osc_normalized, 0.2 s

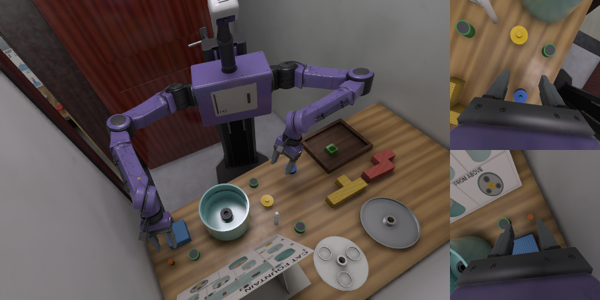R 668 -345 116, 45 4 -89, 7 -100 -1, 48. L 443 124 123, 20 -30 -93, -84 -55 0, 62. Base. Camera 976 -56 983, -61 -3 -79, 14 98 -14

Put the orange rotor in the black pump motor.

[0.078, -0.038, -0.124, -0.009, 0.048, -0.006, -0.02, 0.000, 0.000, 0.000, 0.000, 0.000, 0.000, -0.31, 0.000, 0.000, 0.000]
